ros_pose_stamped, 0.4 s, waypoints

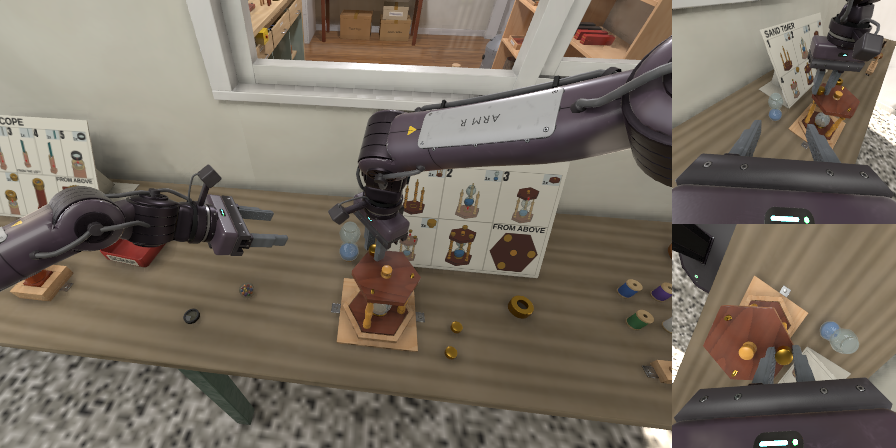R 542 -27 1009, 1 0 -100, 79 61 1, 24. L 525 174 1073, 48 -70 -53, -82 -57 0, 64. Base. Head 6 47. Camera 136 11 1518, 68 7 -73, 10 -99 0
right_pose: {position: {x: 0.5423, y: -0.0272, z: 1.0094}, orientation: {x: 0.440, y: 0.898, z: 0.003, w: 0.001}}
right_gripper: {position: 0.0236}
left_pose: {position: {x: 0.5248, y: 0.1738, z: 1.0730}, orientation: {x: 0.776, y: -0.404, z: 0.428, w: 0.226}}
left_gripper: {position: 0.0637}
base: {forward: 0.0000, left: 0.0000, turn_left: 0.000}
head: {pan: 0.104, tilt: 0.819}

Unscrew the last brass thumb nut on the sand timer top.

right_pose: {position: {x: 0.5420, y: -0.0274, z: 1.0089}, orientation: {x: 0.499, y: 0.867, z: 0.003, w: 0.000}}
right_gripper: {position: 0.0386}
left_pose: {position: {x: 0.5245, y: 0.1737, z: 1.0737}, orientation: {x: 0.776, y: -0.404, z: 0.428, w: 0.225}}
base: {forward: -0.0002, left: -0.0001, turn_left: 0.000}
